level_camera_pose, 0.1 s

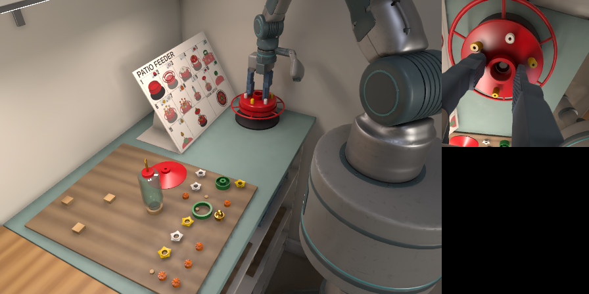R 148 589 1074, 0 100 -2, 84 -1 -54, 46. Base. Camera 694, -1 61 79, 100 1 0
R537647519500600498584499446046 B500500500

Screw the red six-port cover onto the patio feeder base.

R537648519500600499584499446046
